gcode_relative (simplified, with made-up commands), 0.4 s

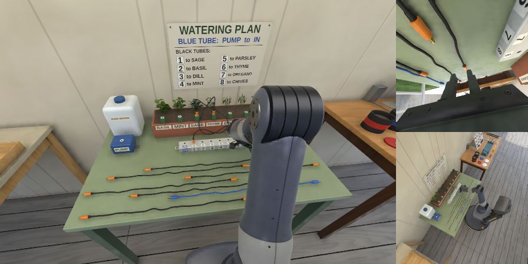R 473 -210 55, 0 -71 -71, 100 0 -1, 25. Base. Head -6 41. Camera 25 145 609, 75 -7 -66, -10 -100 0

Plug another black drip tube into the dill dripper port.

G91 G1 X1.4 Y-9.9 Z-4.9 A0.0 B0.0 C0.0 S22.4
